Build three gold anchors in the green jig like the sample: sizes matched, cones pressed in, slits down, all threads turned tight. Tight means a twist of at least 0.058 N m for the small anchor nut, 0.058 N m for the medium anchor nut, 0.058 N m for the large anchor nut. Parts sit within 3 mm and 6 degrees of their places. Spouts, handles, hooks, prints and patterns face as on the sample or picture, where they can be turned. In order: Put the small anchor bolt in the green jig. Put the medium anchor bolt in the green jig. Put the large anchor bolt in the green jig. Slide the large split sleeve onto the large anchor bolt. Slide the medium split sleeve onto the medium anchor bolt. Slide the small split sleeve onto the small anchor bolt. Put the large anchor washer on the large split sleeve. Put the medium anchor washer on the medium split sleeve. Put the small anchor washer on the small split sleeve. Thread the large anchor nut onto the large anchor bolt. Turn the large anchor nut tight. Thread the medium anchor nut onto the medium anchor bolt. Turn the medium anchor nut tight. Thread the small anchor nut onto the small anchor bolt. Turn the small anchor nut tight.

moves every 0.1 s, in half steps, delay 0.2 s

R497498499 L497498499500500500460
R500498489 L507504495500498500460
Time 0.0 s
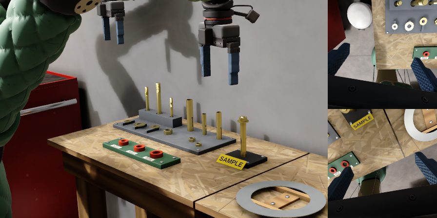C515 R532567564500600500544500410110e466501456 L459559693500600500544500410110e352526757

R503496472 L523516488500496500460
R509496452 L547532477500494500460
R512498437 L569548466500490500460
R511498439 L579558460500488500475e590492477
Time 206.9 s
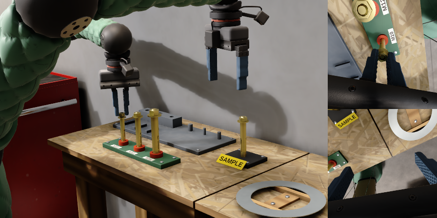C515 R535567550500600500544500410110e462508446 L467604628500600499400500502016e414549743

L496510501500614500500e520552502
L496510501500612500500e518552502
L496512501500612500500e517548500
L496512501500612500500e518550498
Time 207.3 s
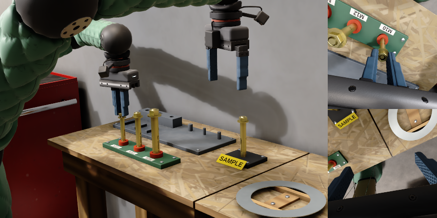C515 R535567550500600500544500410110e462508446 L467604628500600500432501573016e417557744

L498512501500614500500e517552500
L498512501500612500500e516548499
L496512501502610499500
L496510501502604499500
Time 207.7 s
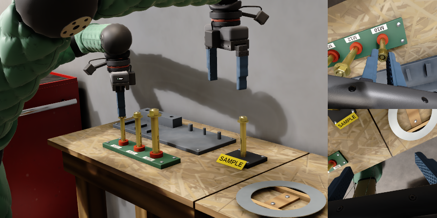C515 R535567550500600500544500410110e462508446 L467604628500600499504500600016e419565744

L496510501500568500500
L498510501501530502500
hold
hold
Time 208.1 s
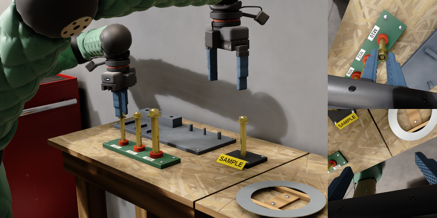C515 R535567550500600500544500410110e462508446 L467604628500600500552500586016e421570743

L496506501
L496502501500500500510
L496500501
hold
hold
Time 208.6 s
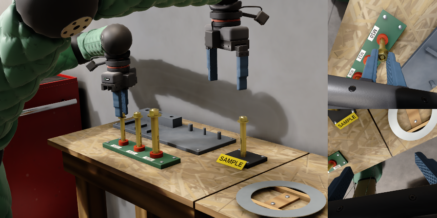C515 R535567550500600500544500410110e462508446 L467604628500600500552500585026e421570743

L496496501500492500500
L496496501500456500500e494484502
L498496501500414500500
L498494501499392498500
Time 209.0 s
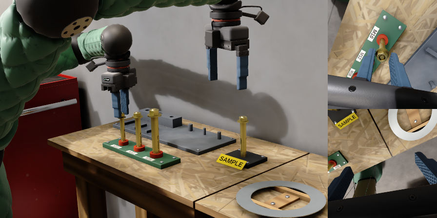C515 R535567550500600500544500410110e462508446 L467604628500600500548500588026e421568743

L498494501499386498500e490470501
L496496501500388500500
L496496501500390500500e491468499
L498498501500386500500e490464497
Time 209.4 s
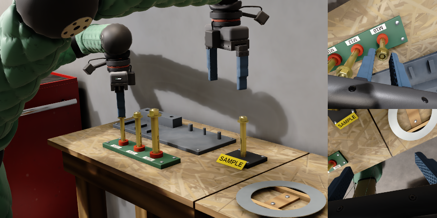C515 R535567550500600500544500410110e462508446 L467603629500600500474500597026e418561744

L498498501500388500500
L496498499498388501500e489468498
L496498501499386498500
L496496501500388500500
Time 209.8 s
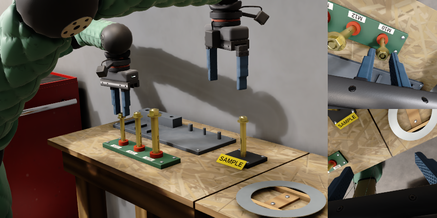C515 R535567550500600500544500410110e462508446 L467604628500600500413500549026e416552743

L498498501500388500500e491464493
L498498501500388500500
L497496499500388500500e490460491
L496496499500388500500
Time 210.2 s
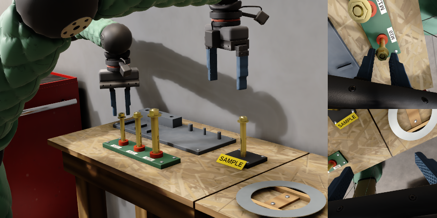C515 R535567550500600500544500410110e462508446 L467604629500600500405500470026e413544742

L496498501500390500500e488460489
L496498501499388498500
L498496501499388498500e489460487
L498496501500388500500
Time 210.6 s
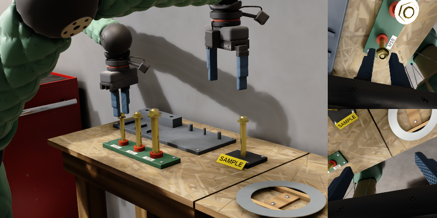C515 R535567550500600500544500410110e462508446 L467604628500600500455500411026e409534739

L498498501498388501500e488456483
L496498501500390500500
L496496501500388500500
L498498501500386500500e488454477
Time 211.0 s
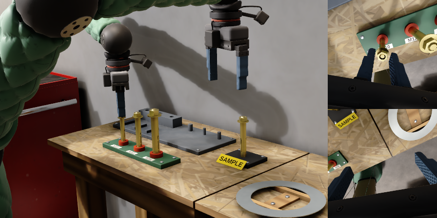C515 R535567550500600500544500410110e462508446 L467604628500600500533500406026e406524736

L498498501499388498500
L496496501499386498500e485446469
L496496501500396500500
L498496501500432500500
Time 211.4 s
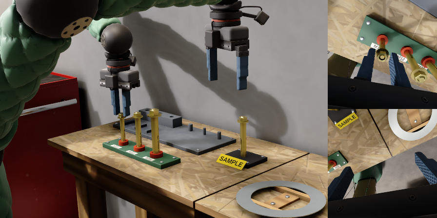C515 R535567550500600500544500410110e462508446 L467604628500600500591500459026e402513731

L498500501500474500500
hold
L496498501500500500474
hold
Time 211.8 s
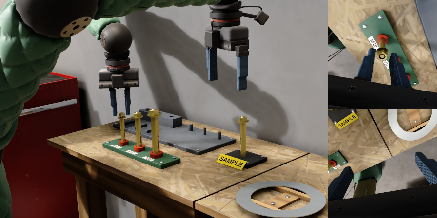C515 R535567550500600500544500410110e462508446 L467604628500600500600500498026e400509728

hold
hold
L498498501499502498500
L498504501500512500500
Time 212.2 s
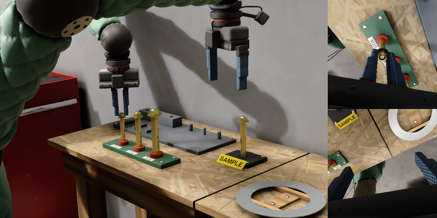C515 R535567550500600500544500410110e462508446 L467604628500600500600500498016e400509728

L498508501498528501500e515522507
L498510501498560501500e520538516
L496510501500590500500e526556527
L496510501500608500500e531566529
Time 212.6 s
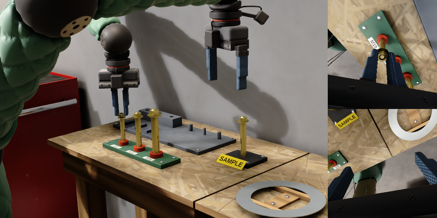C515 R535567550500600500544500410110e462508446 L467604628500600500599500484016e401512730

L498510501500612500500e531566527
L498510501500612500500e530564526
L496510501500610500500e529562522
L496510501500610500500e528560520
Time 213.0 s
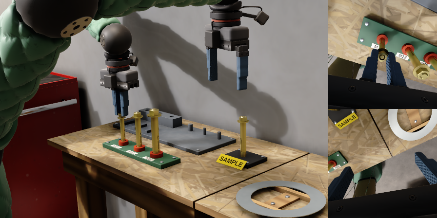C515 R535567550500600500544500410110e462508446 L467604628500600500561500421016e405523735

L496510501500610500500e527560516
L496510501500612500500e525560517
L496510501500614500500e524558515
L496510501500610500500e525556510
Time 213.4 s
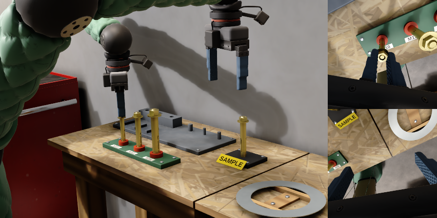C515 R535567550500600500544500410110e462508446 L467604628501600500487500401016e409533739

L496510501502610499500e525556510
L496510501502610499500e524556509
L496510501500612500500e522554507
L497510503501612502500e520552508
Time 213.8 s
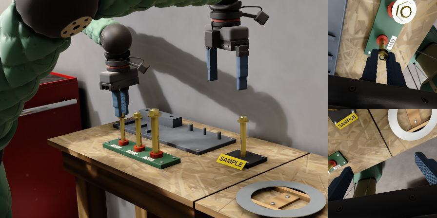C515 R535567550500600500544500410110e462508446 L467604628501600500421500439016e412542741

L497510503500610500500e519552506
L496512501502610499500e521552505
L496512501502612499500e520550504
L496512501502614499500e520554504
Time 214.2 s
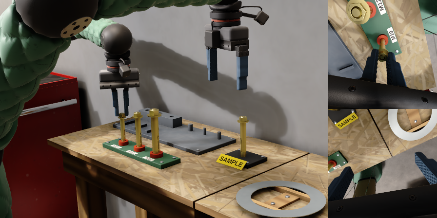C515 R535567550500600500544500410110e462508446 L467604628500600499401500513016e415550743

L496512501501610502500e518552504
L496512501501612502500e518550502
L498512501500610500500e517548500
L496512501500610500500e515548501
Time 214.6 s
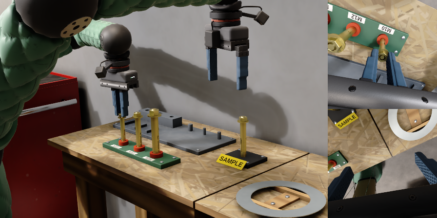C515 R535567550500600500544500410110e462508446 L467604628500600500440500580016e417558744

L496512501500612500500e515550501
L497512503500612500500e515550499
L499510503500604500500e513544500
L498510501502566499500
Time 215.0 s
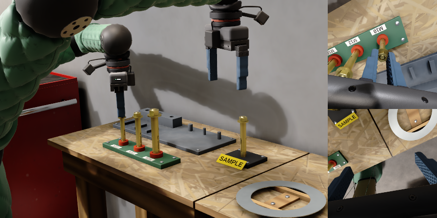C515 R535567550500600500544500410110e462508446 L467604628500600500515500599016e420566744

L498510501502526499500
L496510501500506500500
hold
hold
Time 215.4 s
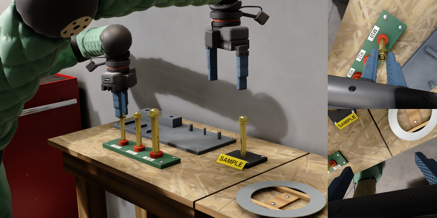C515 R535567550500600500544500410110e462508446 L467604628500600500552500586016e421568744

L498506501
L498502501500500500510
L496500501
hold
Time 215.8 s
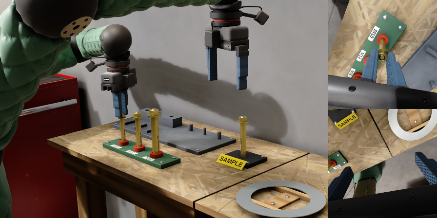C515 R535567550500600500544500410110e462508446 L467604628500600500552500586016e421568744

hold
L496496501500492500500
L498496501500456500500
L498496501500414500500e496480499
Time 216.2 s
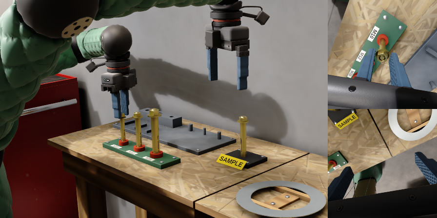C515 R535567550500600500544500410110e462508446 L467604628500600500552500586026e421568744

L498494501500392500500
L496494501500386500500e489464500
L496496501500388500500
L498498501500388500500e490464497
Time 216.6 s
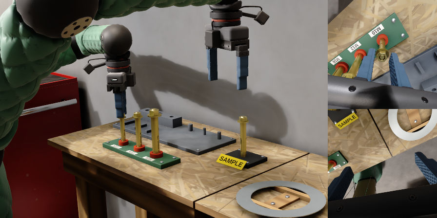C515 R535567550500600500544500410110e462508446 L467604628500600500494500600026e419562744

L498498501500386500500
L498496501500388500500e490466497
L496498501500388500500
L496498501500388500500e490466495
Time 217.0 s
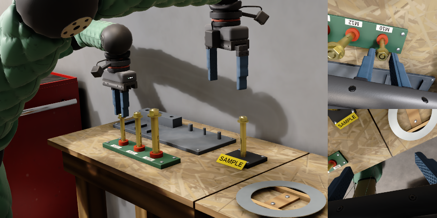C515 R535567550500600500544500410110e462508446 L467604629500600500424500565026e416553743

L496498501500386500500
L498496501499386498500e489462493
L497496499499386498500
L498498501500386500500e492460488
